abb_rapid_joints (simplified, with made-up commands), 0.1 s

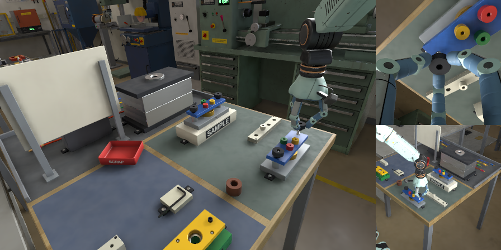R joints 36 12 110 8 51 -71, 339 -252 947, 0 1 -100, 86 50 0, 23, tips 0 -18 146, 18 10 146, -17 11 146. Torso joints 208. Base. Camera 69 341 1303, 71 -49 -51, -60 -80 -8
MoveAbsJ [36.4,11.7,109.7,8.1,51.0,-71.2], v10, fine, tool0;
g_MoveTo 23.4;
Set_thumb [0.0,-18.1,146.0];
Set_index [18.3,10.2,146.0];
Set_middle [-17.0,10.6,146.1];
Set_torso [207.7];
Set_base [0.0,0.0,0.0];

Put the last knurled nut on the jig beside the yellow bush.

MoveAbsJ [36.3,12.3,109.6,8.1,50.5,-71.2], v40, fine, tool0;
g_MoveTo 8.8;
Set_thumb [0.0,-4.4,139.5];
Set_index [0.0,-0.2,135.9];
Set_middle [1.6,1.9,136.1];
Set_base [0.2,-0.1,0.0];
